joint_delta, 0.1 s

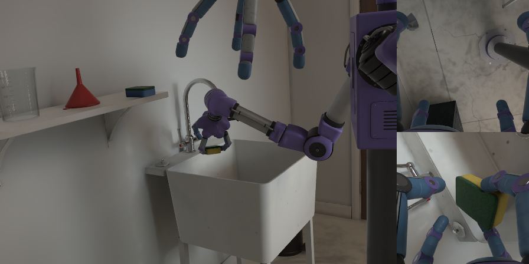R joints 22 12 97 15 -117 -47, 659 -487 411, 33 -59 -74, 33 80 -49, 80, tips 0 -49 179, 50 0 178, 0 50 179, -50 0 179. L joints 45 111 128 -91 122 -78, 321 368 806, 22 -12 -97, 25 -95 18, 195, tips 0 110 179, 110 0 179, 0 -110 179, -110 0 179. Camera 158 1131 839, 31 -92 -22, -95 -30 -9

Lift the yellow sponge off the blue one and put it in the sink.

R485519444492554525497t500500500i498502500m501497500r500500500 L500501500500500500500
